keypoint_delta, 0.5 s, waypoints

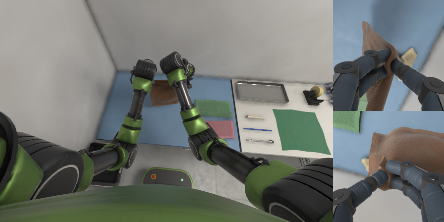R 93 650 504, 2 98 21, -95 8 -31, 0, tips 0 -8 144, 12 5 146, -12 7 146. L -86 651 521, 2 98 21, -11 -20 97, 0, tips 0 6 145, 12 -4 147, -12 -3 146. Base. Head 6 63. Camera 1752, 0 89 45, 100 0 0

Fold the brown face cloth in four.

R507513551505500502496501499t500529481i500476487m500476487 L505513548499500500498500500t500468478i500528484m500524485 B500500500 E501500
